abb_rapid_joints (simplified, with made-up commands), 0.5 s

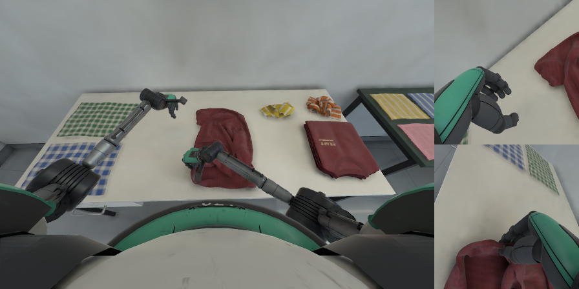R joints 19 7 -56 79 32 -49 -22, 355 115 852, 1 0 -100, 37 93 0, 0, tips 15 42 125, 22 55 127, 2 50 127, -13 47 122, -27 49 109. L joints 33 28 -37 78 20 -54 31, 603 213 971, 9 0 -100, -100 0 -9, 36, tips 15 -21 124, 21 -72 125, 4 -73 125, -12 -73 122, -27 -75 109. Torso joints 454. Base. Head 0 57. Camera 70 0 1500, 54 0 -84, 0 -100 0
T_ROB_R: MoveAbsJ [18.9,7.4,-56.0,78.9,32.2,-48.8,-21.6], v10, fine, tool0;
T_ROB_R: g_MoveTo 0.0;
T_ROB_R: Set_thumb [15.3,41.8,125.2];
T_ROB_R: Set_index [21.6,54.6,126.7];
T_ROB_R: Set_middle [1.9,50.0,126.5];
T_ROB_R: Set_ring [-12.9,46.5,122.0];
T_ROB_R: Set_little [-27.2,49.2,109.5];
T_ROB_L: MoveAbsJ [32.5,28.5,-36.6,77.6,19.9,-53.5,30.7], v10, fine, tool0;
T_ROB_L: g_MoveTo 36.4;
T_ROB_L: Set_thumb [15.0,-21.1,124.3];
T_ROB_L: Set_index [20.9,-72.1,125.2];
T_ROB_L: Set_middle [4.4,-72.7,125.4];
T_ROB_L: Set_ring [-12.4,-72.7,121.5];
T_ROB_L: Set_little [-27.4,-74.6,108.9];
Set_torso [454.5];
Set_base [0.0,0.0,0.0];
Set_head [0.0,57.4];

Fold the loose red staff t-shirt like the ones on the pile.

T_ROB_R: MoveAbsJ [20.0,9.9,-54.5,88.5,32.3,-56.9,-18.2], v150, fine, tool0;
T_ROB_R: g_MoveTo 0.3;
T_ROB_R: Set_thumb [19.8,79.3,105.1];
T_ROB_R: Set_index [19.1,31.7,116.3];
T_ROB_R: Set_middle [4.5,38.0,119.9];
T_ROB_R: Set_ring [-12.9,47.3,122.0];
T_ROB_R: Set_little [-27.5,49.6,109.5];
T_ROB_L: g_MoveTo 36.3;
T_ROB_L: Set_thumb [14.6,-20.7,124.7];
T_ROB_L: Set_index [20.9,-72.0,125.2];
T_ROB_L: Set_middle [4.4,-72.9,125.4];
T_ROB_L: Set_ring [-12.0,-71.9,121.5];
T_ROB_L: Set_little [-27.4,-74.7,108.8];
